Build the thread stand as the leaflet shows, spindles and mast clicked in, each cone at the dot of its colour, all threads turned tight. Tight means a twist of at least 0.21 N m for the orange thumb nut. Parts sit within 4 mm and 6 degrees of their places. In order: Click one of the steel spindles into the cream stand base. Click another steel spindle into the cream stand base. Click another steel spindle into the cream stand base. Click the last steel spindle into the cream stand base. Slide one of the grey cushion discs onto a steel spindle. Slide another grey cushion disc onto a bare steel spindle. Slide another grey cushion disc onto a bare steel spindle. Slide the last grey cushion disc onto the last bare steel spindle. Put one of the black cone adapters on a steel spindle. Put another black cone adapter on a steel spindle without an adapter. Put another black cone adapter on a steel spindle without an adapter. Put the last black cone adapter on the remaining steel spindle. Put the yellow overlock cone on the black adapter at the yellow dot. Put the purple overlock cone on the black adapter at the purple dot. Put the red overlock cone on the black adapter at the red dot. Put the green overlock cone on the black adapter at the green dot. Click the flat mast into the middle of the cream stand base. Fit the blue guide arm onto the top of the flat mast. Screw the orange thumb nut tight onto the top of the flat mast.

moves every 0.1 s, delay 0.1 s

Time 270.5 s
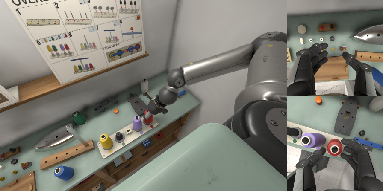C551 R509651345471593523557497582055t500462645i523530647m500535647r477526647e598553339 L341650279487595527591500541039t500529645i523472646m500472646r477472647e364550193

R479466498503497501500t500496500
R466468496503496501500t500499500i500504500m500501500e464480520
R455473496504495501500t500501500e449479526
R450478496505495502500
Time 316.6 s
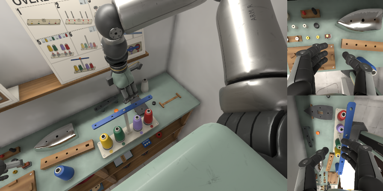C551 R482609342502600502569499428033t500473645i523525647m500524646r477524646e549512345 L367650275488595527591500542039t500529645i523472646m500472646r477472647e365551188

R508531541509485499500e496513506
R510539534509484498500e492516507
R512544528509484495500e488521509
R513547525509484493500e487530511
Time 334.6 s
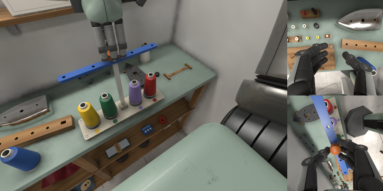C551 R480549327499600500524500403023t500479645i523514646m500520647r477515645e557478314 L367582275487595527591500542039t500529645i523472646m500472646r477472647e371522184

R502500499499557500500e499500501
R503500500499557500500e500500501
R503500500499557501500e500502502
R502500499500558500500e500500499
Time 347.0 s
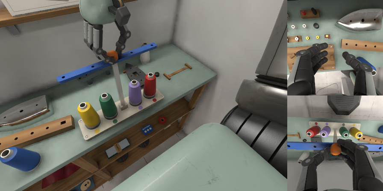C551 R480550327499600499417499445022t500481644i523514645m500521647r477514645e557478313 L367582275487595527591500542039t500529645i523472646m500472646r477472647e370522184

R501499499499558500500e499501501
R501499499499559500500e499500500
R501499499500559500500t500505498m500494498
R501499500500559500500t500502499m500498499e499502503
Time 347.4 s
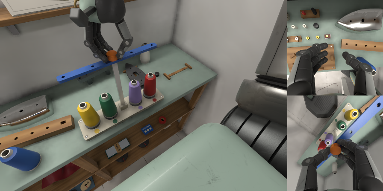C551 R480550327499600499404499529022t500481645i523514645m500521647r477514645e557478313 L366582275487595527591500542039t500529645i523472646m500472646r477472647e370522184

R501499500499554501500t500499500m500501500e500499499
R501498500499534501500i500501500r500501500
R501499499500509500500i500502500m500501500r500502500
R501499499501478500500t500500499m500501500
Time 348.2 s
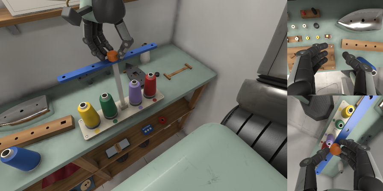C551 R480549327499600500403499525033t500475645i523521646m500526647r477521646e558477312 L366582275488595527591500542039t500529645i523472646m500472646r477472647e370522184

R502500499501441500500t500498500
R502500499501441500500i500502500e498499498
R501499500501442500500r500501500
R501499500501441500500i500501500r500501500e497501502
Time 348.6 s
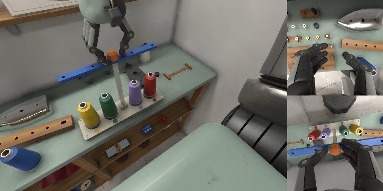C551 R480549327499600500427499432038t500472645i523526646m500527647r477526646e558475309 L366582275487595527591500542039t500529645i523472646m500472646r477472647e370522184

R502499500501443500500
R502500500501442500500e498501503
R502500499501441500500
R501500499501442500500e497501502
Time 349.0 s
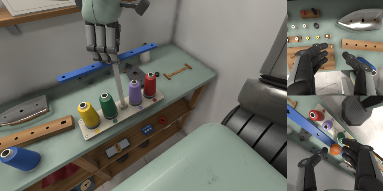C551 R480550327499600499504499400038t500472645i523526646m500527647r477526646e558476310 L366582275487595527591500542039t500529645i523472646m500472646r477472647e370522184

R501499499502441500500
R501499500501441500500e498501502
R502499500501442500500
R502500500501442500500e498501502
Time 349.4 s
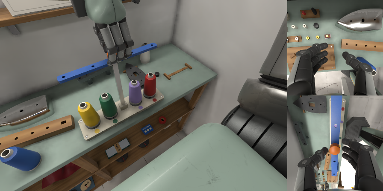C551 R480549327499600499579501439038t500472645i523526646m500527647r477526646e558475310 L366582275487595527591500542039t500529645i523472646m500472646r477472647e370522184

R502500499501442500500
R501500500501442500500e498501503
R501499500501441500500
R502499500501441500500e499502503
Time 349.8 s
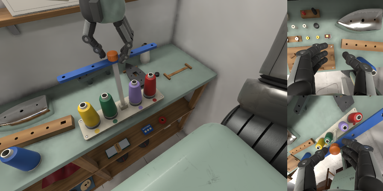C551 R480550327499600499598501522038t500472645i523526646m500527647r477526646e558475310 L366582275487595527591500542039t500529645i523472646m500472646r477472647e370522184

R502499499501442500500
R502500499501442500500e499502502
R501500499501441500500t500501500i500499500m500498500r500499500
R501500500501442500500t500505500i500496500m500495500r500495500
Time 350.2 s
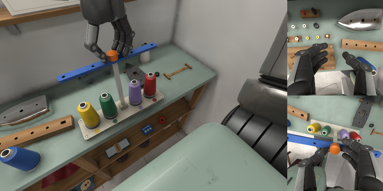C551 R480549327499600500555501583038t500472645i523526646m500527647r477526646e558476310 L366582275487595527591500542039t500529645i523472646m500472646r477472647e370522184

R501499500501446500500t500508500m500495500e500499500
R502499499500467501500t500505500i500496500m500495500r500495500
R502499500500487500500t500505500i500496500m500494500r500495500
Rt500504500i500496500r500495500
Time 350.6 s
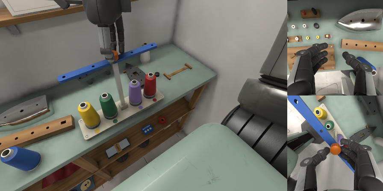C551 R480550327499600500495500600026t500478645i523521646m500521647r477520646e558475309 L366582275487595527591500542039t500529645i523472646m500472646r477472647e370522184

Rt500499500i500496500m500499499
R501500499500505501500t500503499i500500499m500498499r500500499
R502500500500525501500t500507497i500499499m500496498r500499499
R502500500499546500500t500510497i500498499m500494498r500498499
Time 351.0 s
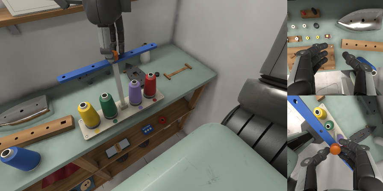C551 R480550327499600500503500600025t500478645i523519646m500521647r477518646e558475310 L367582275488595527591500542039t500529645i523472646m500472646r477472647e370522184

R501499500499556500500
R501499500499558500500m500493499e497505508
R502499500499558501500r500498500e499501501
R502499500499559501500i500499500m500493498
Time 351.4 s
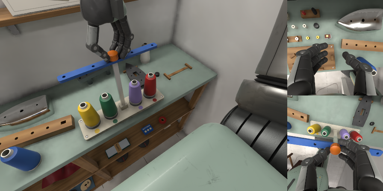C551 R480550327499600500575501566023t500480644i523517645m500520647r477516645e557478314 L367582275488595527591500542039t500529645i523472646m500472646r477472647e371522184

R502499500499559500500e498499499
R502499501499559500500
R502499500499558500500e499499498
R502499500499558501500e500499499
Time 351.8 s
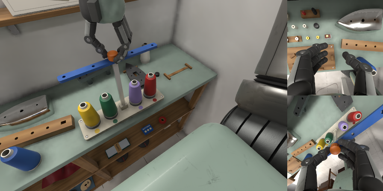C551 R480550327499600500599501485023t500480645i523516645m500520647r477514645e557478314 L367582275488595527591500542039t500529645i523472646m500472646r477472647e371522184

R503499500499559501500t500509497i500499500m500493498r500499500e500499500
R503499500499558500500e499500500
R503499499499558500500e498501501
R503499499499559500500e499500499
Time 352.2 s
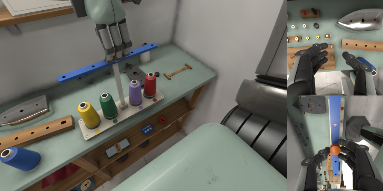C551 R480550327499600499552500414023t500480645i523515645m500520647r477514645e558478314 L367582275488595527591500542039t500529645i523472646m500472646r477472647e371522184

R503499499499558500500
R503499499499559500500e499499499
R502499499499558500500e500499499
R502499498500559500500t500509497i500499500m500491498e499499499
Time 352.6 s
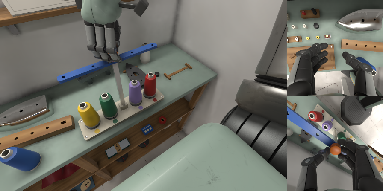C551 R480550327499600499468499405023t500480644i523515645m500521647r477514645e557478314 L367582275487595527591500542039t500529645i523472646m500472646r477472647e371522183

R502499498500559500500e499500500
R502499498499558500500e499500501
R502499498499559501500e500500500
R501499499499558501500e499501502
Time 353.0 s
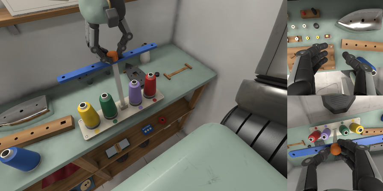C551 R481550327499600500406499465022t500481644i523514645m500521647r477514645e557478314 L367582275487595527591500542039t500529645i523472646m500472646r477472647e370522184

R501499499499558500500t500507498i500501500e498499499
R501499499499558500500t500505498m500493498e498500501
R501499499499559500500t500502499i500501500m500498499e498501501
R501499499499555500500t500500499m500501500e499500500
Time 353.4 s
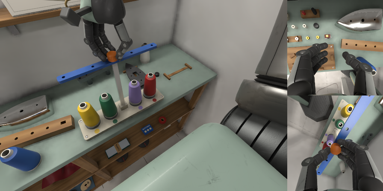C551 R481550327499600500413499548023t500480645i523515645m500521647r477514645e557478314 L366582275487595527591500542039t500529645i523472646m500472646r477472647e370522184

R501498499500535500500t500499500r500501500
R501498499500509500500i500501500m500501500r500502500
R501499500500478500500t500499500m500501500e500498495
R502500500501454500500t500498500i500503500m500503500r500504500
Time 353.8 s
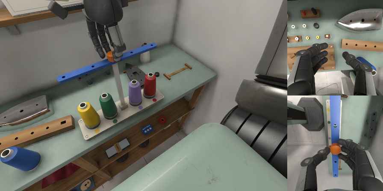C551 R480549327499600499435500576027t500478645i523516645m500523647r477515645e557478314 L366582275487595527591500542039t500529645i523472646m500472646r477472647e370522184

R502500500501444500500t500493500i500508501m500506500r500510501
R502500500501441500500t500493500i500509501m500504500r500510501
R502500500501442500500t500495500m500502499
R502499500501442500500t500498500m500500499e500500500
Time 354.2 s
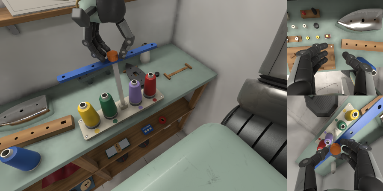C551 R481549327499600500400499503037t500473645i523523646m500527647r477523646e558476310 L366582275487595527591500542039t500529645i523472646m500472646r477472647e370522184

R502499499501441500500i500502500r500502500
R501500500500441500500e499500500
R501500500501441500500e498500502
R501500500501442500500
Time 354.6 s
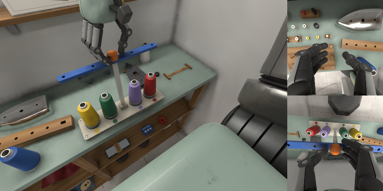C551 R480550327499600500442499418037t500472645i523526646m500527646r477526646e558476310 L366582275487595527591500542039t500529645i523472646m500472646r477472647e370522184

R502499499501442500500e498501502
R502499499501442500500
R502500500501442500500e498501502
R502500500501441500500
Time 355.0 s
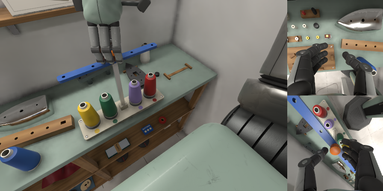C551 R481549327499600499514500401037t500472645i523526646m500527646r477526646e558476310 L366582275487595527591500542039t500529645i523472646m500472646r477472647e370522184

R501499500501442500500e498501502
R501499499501442500500
R501500499501442500500e499501501
R502499499501442500500
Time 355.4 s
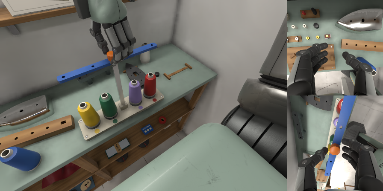C551 R480549327499600499591501457037t500472645i523526646m500527646r477526646e558476310 L366582275487595527591500542039t500529645i523472646m500472646r477472647e370522184

R502499500501442500500e499501502
R502499500501442500500
R501500500501442500500e499502503
R501500499501442500500
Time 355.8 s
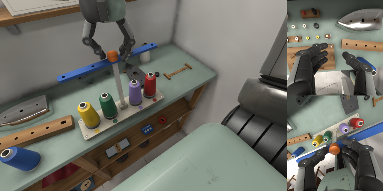C551 R481549327499600499595501532037t500472645i523526646m500527646r477526646e558475309 L366582275487595527591500542039t500529645i523472646m500472646r477472647e370522184

R501500500501442500500e500501503
R502499500501441500500t500502500i500499500m500499500r500499500
R502499500501442500500t500505500i500496500m500495500r500496500
R502499499501446500500m500492500e500500500
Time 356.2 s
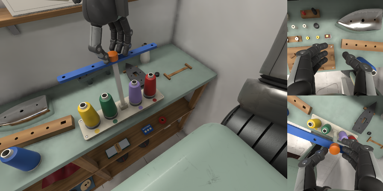C551 R481550327499600500536500593036t500472645i523525646m500526646r477526646e558475310 L366582275487595527591500542039t500529645i523472646m500472646r477472647e370522184

R501499499500467500500t500505500i500496500m500495500r500496500
R501500500500488500500t500505500i500496500m500495500r500496500
R502500500500498500500t500505500m500496500r500496500
Rt500499500i500496500r500496500
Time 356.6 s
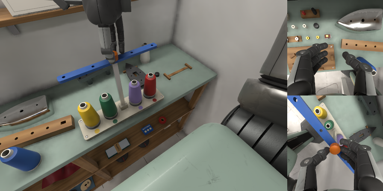C551 R481550327499600500495500600025t500478645i523520646m500520647r477521646e558475309 L366582275487595527591500542039t500529645i523472646m500472646r477472647e370522184

R502499500500505501500t500502499i500501500m500499499r500501500
R501499500500524501500t500506498i500499500m500497499r500499500
R501500499499545500500t500511496i500498499m500495498r500498499
R501500499499556500500t500510497
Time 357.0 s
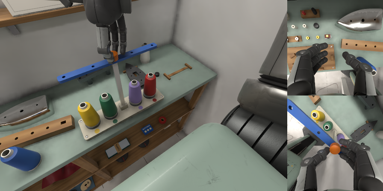C551 R481550327499600500520500598024t500478645i523519646m500520647r477519646e558476311 L366582275487595527591500542039t500529645i523472646m500472646r477472647e370522184

R501500500499558500500t500510497i500497499m500494498r500497499e497505508
R502499501499558500500e499501501
R502499501499558500500e499501501
R502499501499559501500t500509497e500499499
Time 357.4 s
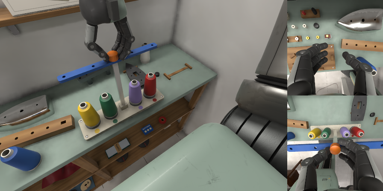C551 R481550327499600500588501548023t500479645i523516645m500520646r477516645e558478314 L367582275488595527591500542039t500529645i523472646m500472646r477472647e371522184

R503499501499558501500
R503499500499558500500e499499499
R503499500499558500500e498499498
R503499500499558500500e499500499
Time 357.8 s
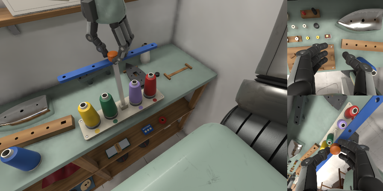C551 R480550327499600499593501464023t500479645i523516645m500520646r477516645e558478314 L367582275488595527591500542039t500529645i523472646m500472646r477472647e371522184

R503499500499559500500e499500500
R503499500499559500500e499500501
R503499500499558500500e500499499
R503499499499558500500m500493499
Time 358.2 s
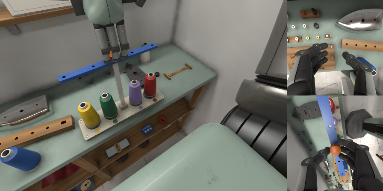C551 R480550327499600499533500406023t500480645i523516645m500520646r477516645e558478314 L367582275487595527591500542039t500529645i523472646m500472646r477472647e371522184

R503499499500558500500e499499499
R503499499499559500500m500492498e500499499
R503499498499558500500i500499500r500499500e499499498
R502499499499558500500e499500500
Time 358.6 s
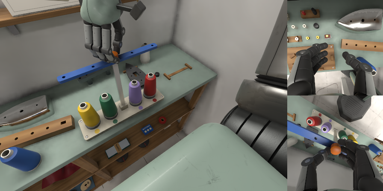C551 R481550327499600499440499420023t500480644i523516645m500521647r477516645e558478313 L367582275487595527591500542039t500529645i523472646m500472646r477472647e371522184

R502499499499558500500e499501501
R502499499499558500500e499500500
R502499499500558500500e499501501
R502499499500558500500e499499499
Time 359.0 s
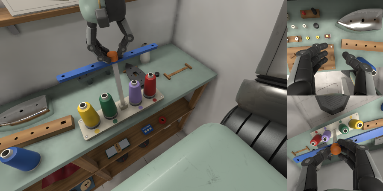C551 R481550327499600499401499484023t500480644i523515645m500521647r477515645e557478314 L367582275487595527591500542039t500529645i523472646m500472646r477472647e370522184

R501499499499554500500e499500500
R501499498499534500500m500490497
R501499499500513501500t500507498
hold
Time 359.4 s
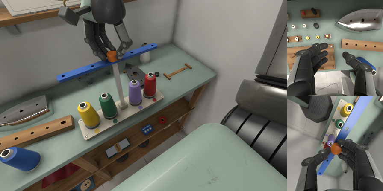C551 R481550327499600499410500544023t500481644i523515645m500521647r477515645e557478314 L366582275487595527591500542039t500529645i523472646m500472646r477472647e370522184

R502500500500500500500
hold
hold
R501499500
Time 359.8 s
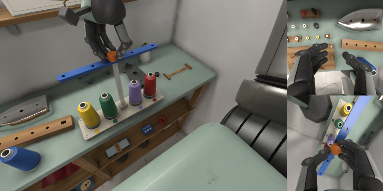C551 R481550327499600500410499545023t500481644i523515645m500521647r477515645e558478314 L366582275487595527591500542039t500529645i523472646m500472646r477472647e370522184

hold
Rt500505499m500493498
Rt500502500m500498500
Rt500500499m500501500
Rt500499500i500501500r500501500
Ri500502500m500501500r500502500
R501499499t500499500m500501500
Rt500497500i500504500m500503500r500504500
Rt500493500i500508501m500506500r500508501
Rt500493500i500508501m500504499r500508501
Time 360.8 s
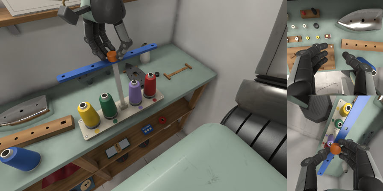C551 R481550327499600500411499545029t500477645i523518645m500524647r477518645e557478314 L366582275487595527591500542039t500529645i523472646m500472646r477472647e370522184

Rt500495500i500506501m500501499r500506501
Rt500498500i500504501r500504501
hold
R502499500500495500500
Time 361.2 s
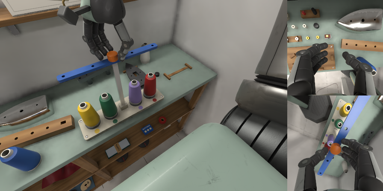C551 R481550327499600500411499545037t500472645i523525646m500527646r477525646e557478314 L366582275487595527591500542039t500529645i523472646m500472646r477472647e370522184

R501499500500475500500
R500499500501456500500e498495492
R501499500501449500500
R502499500501447500500
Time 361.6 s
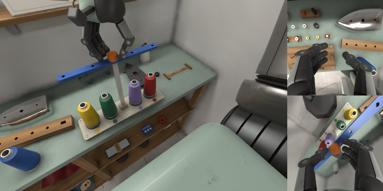C551 R480549327499600499401499511037t500472645i523526647m500527646r477526647e557477312 L366582275487595527591500542039t500529645i523472646m500472646r477472647e370522184

R502500500500447500500
R501499500500447500500t500502500i500498500m500498500r500497500
R501499500501447500500t500505500i500495500m500495500r500495500e499501502
R502499499501452501500r500495500
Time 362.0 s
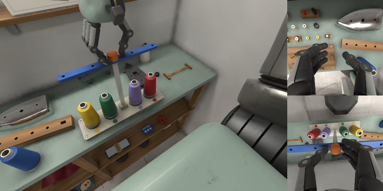C551 R480549327499600499423499437036t500472645i523526647m500526646r477526647e557475309 L366582275487595527591500542039t500529645i523472646m500472646r477472647e370522184

R502500500500472500500t500505500i500495500m500496500r500494500
R502500500500490500500t500505500i500495500m500496500r500495500
R501500499t500502500i500499500m500501500r500499500
Rt500502499i500500499m500499499r500499499
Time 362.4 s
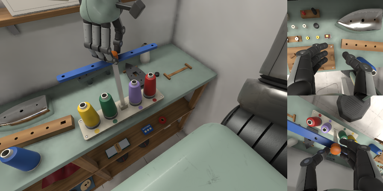C551 R480549327499600499458499409027t500478645i523520647m500522647r477519647e557475310 L366582275487595527591500542039t500529645i523472646m500472646r477472647e370522184

Rt500507498i500498499m500496499r500497499
R502499501t500515494i500493498m500492498r500493498
R502499501500502500500t500523489i500489496m500487496r500489496
R502499500500506500500t500521490
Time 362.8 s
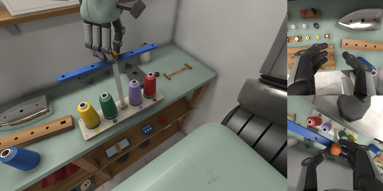C551 R481549327499600499458499409023t500482644i523516645m500522646r477514645e558475310 L366582275487595527591500542039t500529645i523472646m500472646r477472647e370522184

R501499499500511500500t500520491i500492498m500482495r500492497
R501498498500513500500t500518492m500481494r500496499
R501498498500513500500m500480494
R500499498500514500500t500518492m500479494r500498500
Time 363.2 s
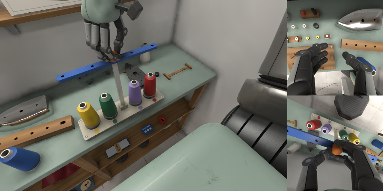C551 R481550327499600499445499417022t500484643i523506642m500524647r477506642e557476310 L366582275487595527591500542039t500529645i523472646m500472646r477472647e370522184

R500499498500513500500i500499500
R500499498501510500500m500478493
R500499498501507500500
R500499499500506500500
